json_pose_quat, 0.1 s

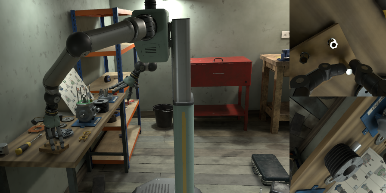R 296 -174 124, 58 16 -80, 50 71 50, 126, tips 0 -75 145, 23 103 129, 0 74 147, -23 100 131. L 551 367 50, 24 -7 -97, 69 -69 22, 4, tips 0 26 147, 23 -104 127, 0 4 137, -23 -104 128. Base. Camera -113 1534 596, 14 -95 -27, -99 -13 -5
{"right": {"position": [0.296, -0.174, 0.124], "rotation": [0.258, 0.333, 0.887, 0.187], "gripper": 0.126, "thumb": [0.000, -0.075, 0.145], "index": [0.023, 0.103, 0.129], "middle": [0.000, 0.074, 0.147], "ring": [-0.023, 0.100, 0.131]}, "left": {"position": [0.551, 0.367, 0.050], "rotation": [0.081, 0.914, 0.387, 0.097], "gripper": 0.004, "thumb": [0.000, 0.026, 0.147], "index": [0.023, -0.104, 0.127], "middle": [0.000, 0.004, 0.137], "ring": [-0.023, -0.104, 0.128]}, "base": [0.000, 0.000, 0.000]}

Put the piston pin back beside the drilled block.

{"right": {"position": [0.296, -0.173, 0.124], "rotation": [0.258, 0.334, 0.887, 0.187], "index": [0.023, 0.102, 0.129], "ring": [-0.023, 0.104, 0.128]}, "left": {"position": [0.551, 0.368, 0.045], "gripper": 0.000, "thumb": [0.000, 0.017, 0.145], "index": [0.023, -0.104, 0.128], "middle": [0.000, 0.012, 0.131], "ring": [-0.023, -0.103, 0.128]}}
